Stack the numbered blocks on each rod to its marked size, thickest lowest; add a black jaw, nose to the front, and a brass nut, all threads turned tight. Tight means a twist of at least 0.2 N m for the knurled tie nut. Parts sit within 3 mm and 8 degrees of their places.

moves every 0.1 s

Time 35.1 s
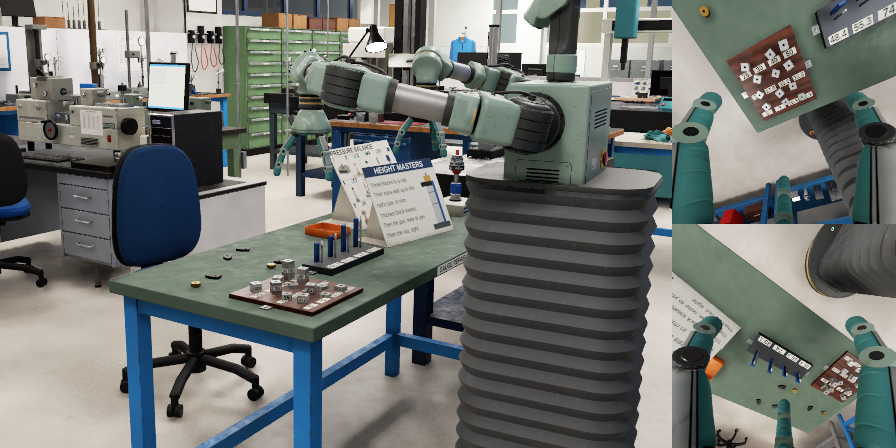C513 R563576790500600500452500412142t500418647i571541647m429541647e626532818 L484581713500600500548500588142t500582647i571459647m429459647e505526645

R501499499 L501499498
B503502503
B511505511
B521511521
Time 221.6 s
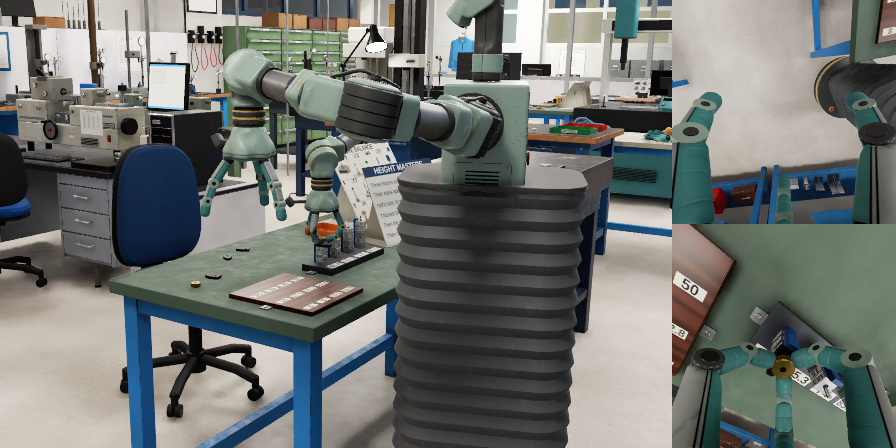C513 R491639771500600500552500586019t500481632i515508632m485509632e545552807 L459580596500600500523500597142t500582647i571459647m429459647e511532549

R501498499500578500500
R501498499501578500500
R501498500501578500500
R500499500501578500500
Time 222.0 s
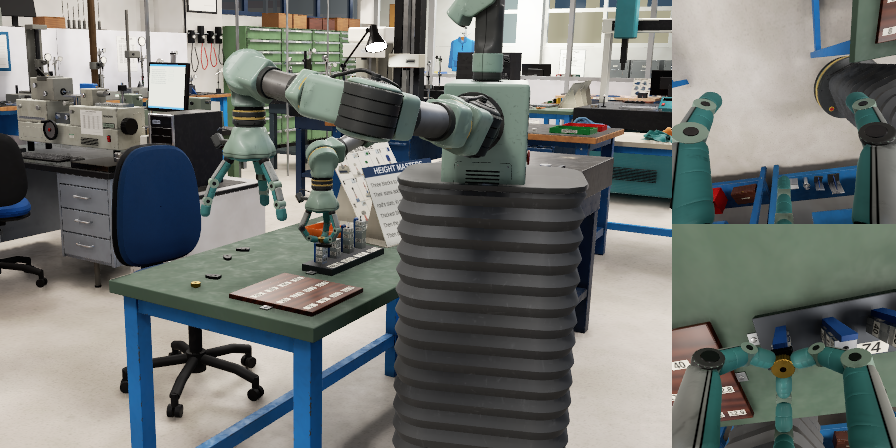C513 R491639771501600500599499517019t500481632i515508632m485509632e546556808 L459580596500600500523500597142t500582647i571459647m429459647e511532549

R500499500500578501500
R500498500500578501500
R500498500500578500500
R500499500500578500500
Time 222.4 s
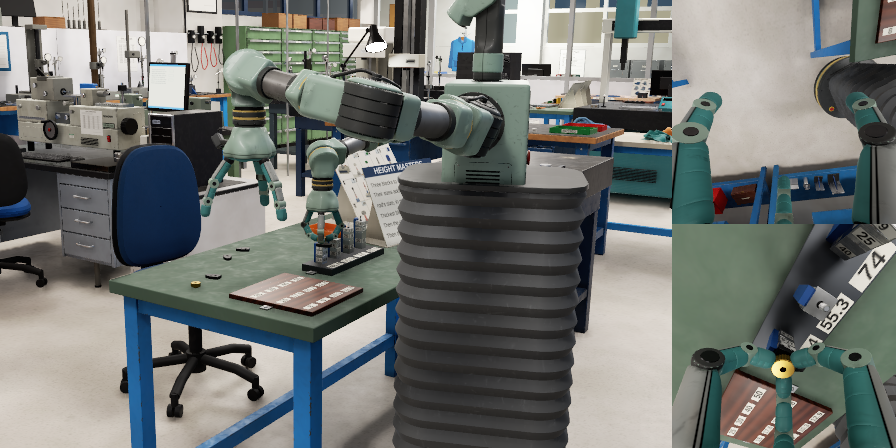C513 R491639771500600500577500436019t500481632i515508632m485509632e548561808 L459580596500600500523500597142t500582647i571459647m429459647e511532549

R500499501500578500500i491498495m507494495
R501499501500578500500e502513498
R501498501500578500500
R501498501500578500500
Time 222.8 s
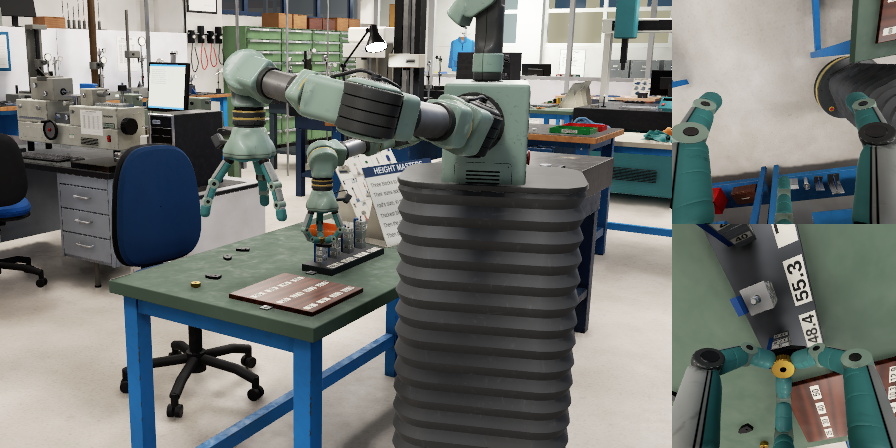C513 R491639770500600500513500401020t500481632i515509632m485508632e550566807 L459580596500600500523500597142t500582647i571459647m429459647e511532549

R501499501500578500500
R501499501500574500500t500503498i494498496m505495496
R501499501500555500500t500501500i498499499m502498499
R501499501500532500500t500499500i501500500m499500500
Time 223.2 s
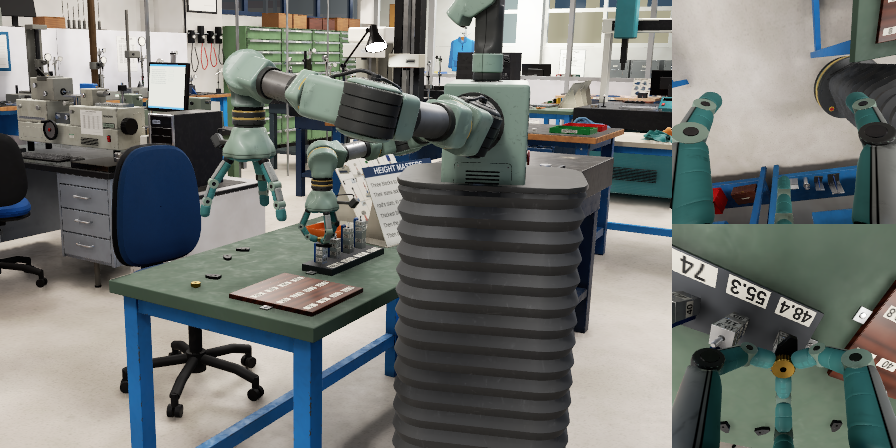C513 R491639770500600500430500429020t500481632i515509632m484509632e551571807 L459580596500600500523500597142t500582647i571459647m429459647e511532549

Rt500498500i501501500m498501500
Rt500496500i502502500m497501500
hold
Rt500499500m498501500
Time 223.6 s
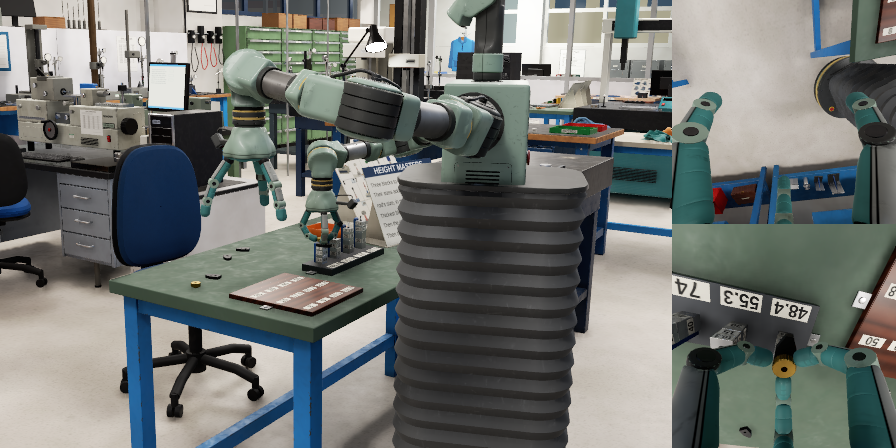C513 R491639771500600500422500438026t500477632i518510633m482510633e551571807 L459580596500600500523500597142t500582647i571459647m429459647e511532549

hold
Ri502501500m499501500
hold
Rt500499500
hold
R501499499
hold
Rt500500501
